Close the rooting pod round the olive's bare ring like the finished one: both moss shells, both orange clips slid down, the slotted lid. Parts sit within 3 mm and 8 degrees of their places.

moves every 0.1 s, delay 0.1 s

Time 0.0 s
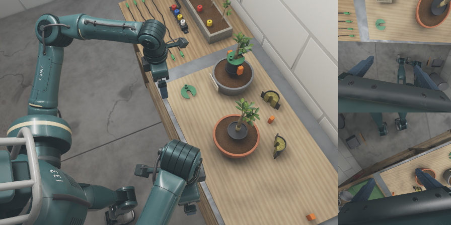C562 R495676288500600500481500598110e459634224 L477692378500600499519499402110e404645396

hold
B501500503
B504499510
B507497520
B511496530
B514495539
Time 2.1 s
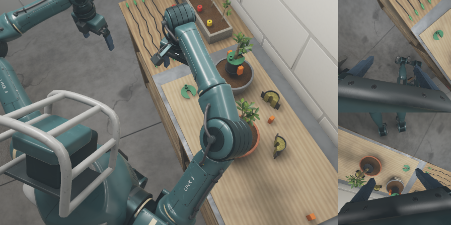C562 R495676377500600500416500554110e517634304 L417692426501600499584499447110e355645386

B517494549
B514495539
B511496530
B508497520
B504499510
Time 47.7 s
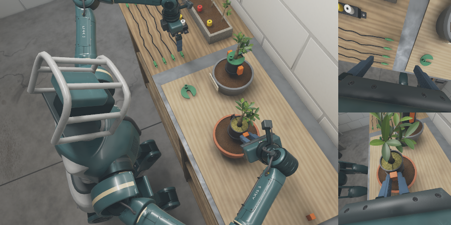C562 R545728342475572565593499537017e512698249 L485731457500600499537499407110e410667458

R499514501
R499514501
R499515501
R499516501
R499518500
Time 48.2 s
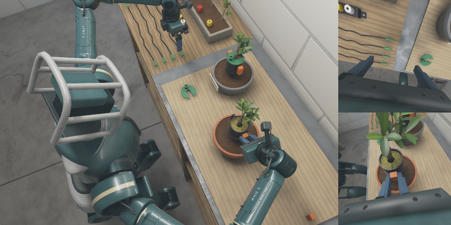C562 R545729342475571566593499537017e512699249 L485730457500600499537499407110e410667458

hold
R501501500500500500500
hold
R501501501
hold
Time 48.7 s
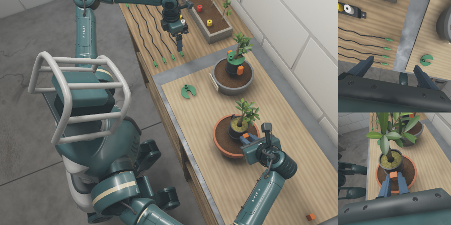C562 R545729342475570567593498536017e512700248 L485731457500600499537499407110e410668458

hold
hold
R500502500500500500513
hold
hold
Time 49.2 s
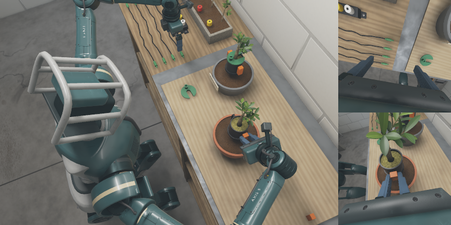C562 R545730342475570567593498537028e512700248 L485730457500600499537499407110e410667458

hold
R500499500
R502496497
R504492492499500500506
R509489484499503501500
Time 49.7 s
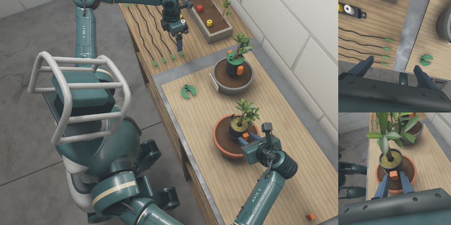C562 R546728341475570566593498537030e512700248 L485730457500600499537499407110e410667458

R514488477498506501500
R522494471497512502500
R528503469495518503500
R533512468494525503500
R534516468493528503500e489500485
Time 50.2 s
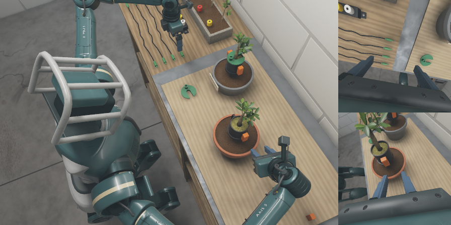C562 R556726327487574566599504515036e508699243 L485730457500600499537499407110e410667458

R533519467492530504500e490499487
R532520467491531504500e491497490
R531520467490532503500e493499492
R531518467490533502500e496500495
R530518467491533502500e496498496
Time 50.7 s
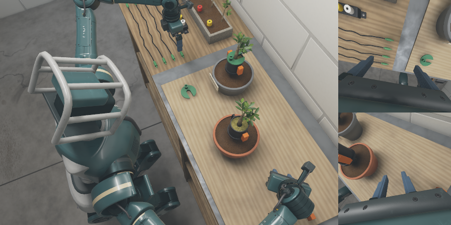C562 R573736309516583553591508459036e503699237 L485731457500600499537499407110e410668458

R530518466493534501500
R527519466494534499500
R524521465496533498500
R519521466498529496500
R515521468500525496500
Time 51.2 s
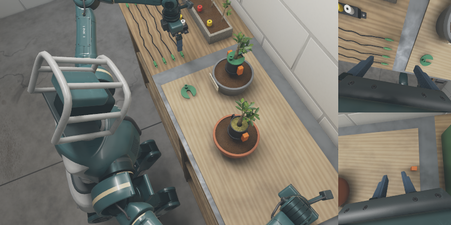C562 R587748288543587524547501412036e501700234 L485731457500600499537499407110e410667458

R511516476500519496500
R507512483500514497500
R504509488501510497500
R503507490501507498500
R502505494500504499500
